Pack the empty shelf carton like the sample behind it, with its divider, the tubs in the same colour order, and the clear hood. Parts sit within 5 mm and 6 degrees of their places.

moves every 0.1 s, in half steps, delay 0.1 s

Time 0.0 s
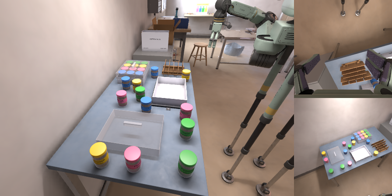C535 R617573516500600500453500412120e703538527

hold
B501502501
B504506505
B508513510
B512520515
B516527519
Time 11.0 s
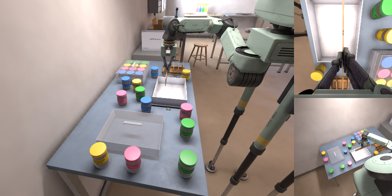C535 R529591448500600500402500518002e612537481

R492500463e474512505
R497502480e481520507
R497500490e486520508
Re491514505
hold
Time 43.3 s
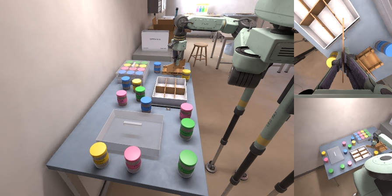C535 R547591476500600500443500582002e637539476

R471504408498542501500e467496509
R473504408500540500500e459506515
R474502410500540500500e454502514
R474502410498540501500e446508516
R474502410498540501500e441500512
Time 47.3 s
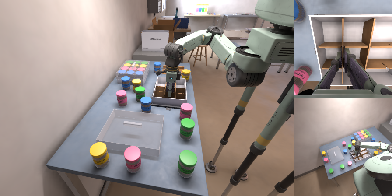C535 R532615425500600500518500598012e600551485

R500498500
hold
hold
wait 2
R500482500
R500462500500498500500
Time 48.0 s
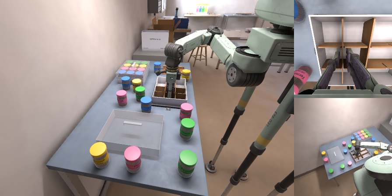C535 R532615425500600500518500598018e600550485

R500434500500488500500
R502418506500476500500
R505418528500468500500e522492498
R512438551499464498500e535512505
R516466576499460498500e552526509
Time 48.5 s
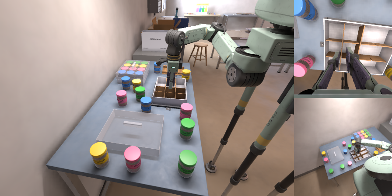C535 R533597428499600500501500600018e605547484

R519488592500458500500e571510502
R520500598502460499500e570512500
R521502600502460499500e567504494
R521502600500458500500e560504492
R521502600500458500500e554504492
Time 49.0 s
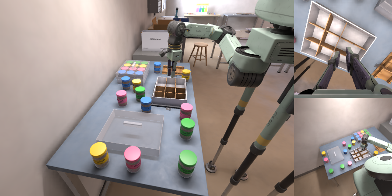C535 R538595452500600500466500594018e623550484

R520502596502460499500e547494489
R520502596502460499500e539496490
R519500601502458499500e534492489
R520502598500458500500e528492490
R520500598502460499500e521500494
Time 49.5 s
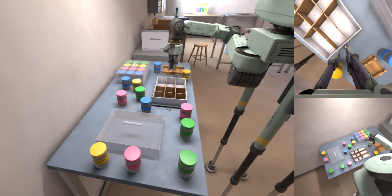C535 R543595478500600499434501576018e632549481

R520500598502460501500e515516500
R520502598502458501500e507518502
R520502596502458499500e503492497
R518502599502458499500e497486497
R518500597502460499500
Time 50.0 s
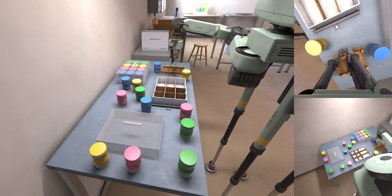C535 R548595503500600499412501547018e634550481

R518500588500462500500
R514500577502468501500
R511502555502476501500
R507502535502484499500
R503500520502490499500
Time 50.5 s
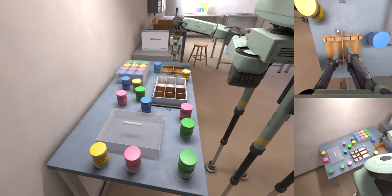C535 R553595522500600500402500521018e631552482

R500500508
R499500502
R498500501500500500500
hold
hold
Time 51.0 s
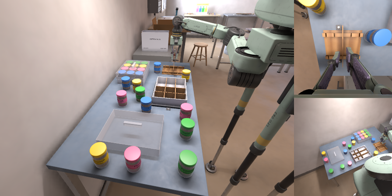C535 R553595524500600500402500518018e631552483

hold
R501512502
R501530504
R500550506
R500562506500498500500
R499566504
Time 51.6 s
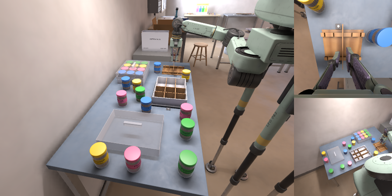C535 R553603525500600500402500518018e632557483

R501554502
R500540500
R500526500
R500514500
R500506500
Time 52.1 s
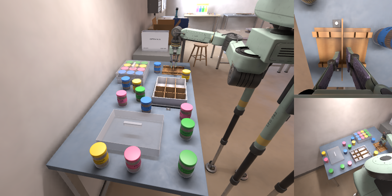C535 R553614525500600500402500518018e632562484

hold
R500500500500500500482
hold
hold
hold
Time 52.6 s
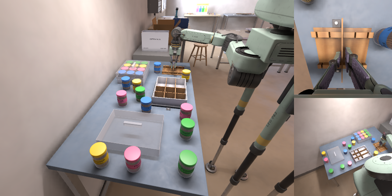C535 R553614525500600500402500518005e632562484

hold
hold
hold
hold
hold
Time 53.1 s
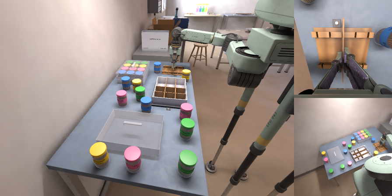C535 R553614525500600500402500518002e632562484

hold
R498484501
R498464501
R498432499
R498412499501502502500
R499412496500512500500
R499426490500522500500
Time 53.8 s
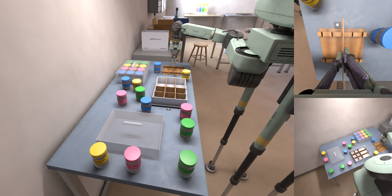C535 R552600525500600500402499519002e631553483

R495450472499532498500
R491468453500538500500
R488488441500538500500
R487498437498538501500
R486502433498540501500
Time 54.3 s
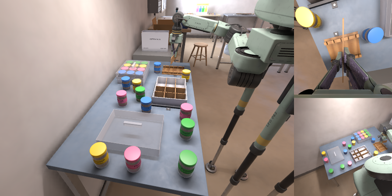C535 R550590515500600501412500547002e633547481

R487504435498540501500
R485504436498540501500
R485504436498540501500
R487502435500538500500
R487502435500538500500
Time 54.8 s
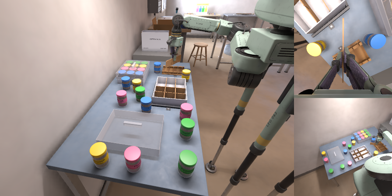C535 R547591498500600500434500575002e634543479

R487502435498540501500
R487504435498540501500
R487502435498538501500
R487502435498538501500e490492501
R487502435500540500500e486506508
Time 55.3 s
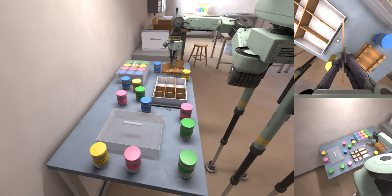C535 R543592481500600500464500593002e633539477

R485504438500540500500e483504507
R485504438498538501500e480512510
R487502435498538501500e477508508
R487502437500538500500e476492502
R488502441499536498500e474492503
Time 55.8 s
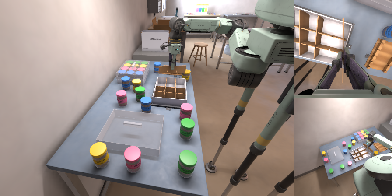C535 R540592464500600500498500600002e628539479

R490502453498528501500e477508508
R494502469498520501500e484514509
R495502483500512500500e489506505
R498500492
R499500498
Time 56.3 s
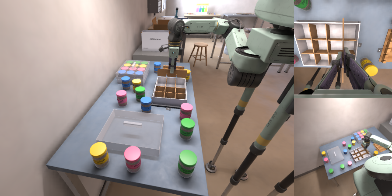C535 R537593455500600500517500598002e624540480

hold
hold
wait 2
R500514500
R501530498
R501540498
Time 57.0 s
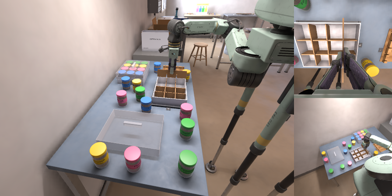C535 R538596455500600500517500598002e624541481

R499542498
R500542500
R500544500
R500550500
R500554500
